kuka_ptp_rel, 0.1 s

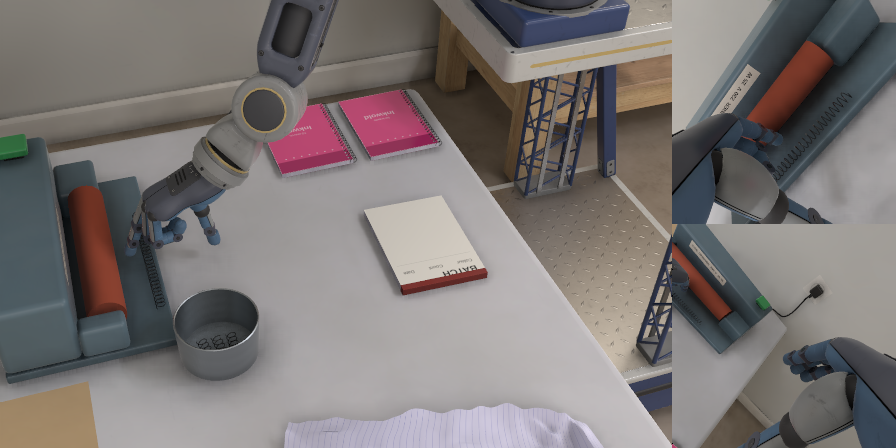R joints -17 21 24 114 -66 33 90, 639 123 271, 0 0 -100, 100 0 0, 81, tips 13 -10 103, 18 89 104, 3 90 105, -11 90 102. L joints 26 59 0 94 125 21 -147, 781 341 34, 9 0 -100, -100 0 -9, 59, tips 13 9 104, 13 -87 104, 5 -37 63, -9 -34 56. Torso joints 524. Camera 848 1146 749, -24 -72 -66, -95 31 1

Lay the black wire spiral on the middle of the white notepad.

L: PTP_REL {A1 -0.02, A2 0.04, A3 0.05, A4 -0.13, A5 -0.10, A6 -0.10, A7 0.12}
L: GRIP(39.3)
L: SET_thumb({thumb_x 0.0, thumb_y -3.2, thumb_z 0.4})
L: SET_index({index_x 0.0, index_y 5.6, index_z 0.5})
